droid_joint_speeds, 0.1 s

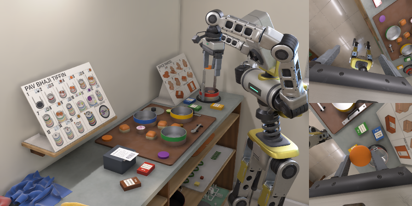R joints 79 135 -64 89 107 -104 -65, 79 -629 286, 15 7 -99, 42 -91 0, 57. L joints 158 13 -130 67 -26 106 -141, 389 110 508, 0 0 -100, 0 -100 0, 110. Torso joints 479. Base. Camera 957 1390 928, -23 -90 -38, -97 25 0

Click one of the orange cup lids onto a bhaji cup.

[-0.62, -0.34, 0.04, -1.33, 0.10, 0.09, -1.10, 0.57, 0.00, -0.01, 0.00, -0.06, 0.00, 0.04, -0.02, 0.00, -0.012, 0.000, 0.000, 0.00]
